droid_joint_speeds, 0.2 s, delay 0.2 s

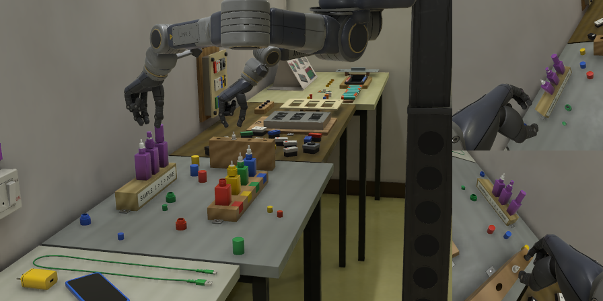R joints 69 75 -102 112 53 -52 32, 467 -212 141, 0 0 -100, 94 35 0, 13, tips 15 27 124, 15 66 125, 6 43 74, -10 40 66, -21 39 59. L joints 59 99 -97 95 94 -46 9, 543 219 241, 0 0 -100, -88 48 0, 39, tips 15 -20 125, 24 -74 125, 6 -74 125, -10 -40 66, -22 -39 60. Torso joints 600. Base. Camera -116 1641 576, 30 -92 -26, -95 -30 -4

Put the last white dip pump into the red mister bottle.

[-0.01, -0.15, -0.15, -0.06, -0.25, 0.06, 0.11, 0.87, 0.000, 0.000, 0.000, 0.000, 0.000, 0.000, 0.000, 0.000, 0.000, 0.000, 0.000, 0.000, 0.000, 0.000, 0.000, 0.00, 0.01, 0.01, 0.00, 0.01, -0.01, 0.00, 0.60, 0.000, 0.000, 0.000, 0.000, 0.000, 0.000, 0.000, 0.000, 0.000, 0.000, 0.000, 0.000, 0.000, 0.000, 0.000, -0.004, 0.000, 0.000, 0.00]
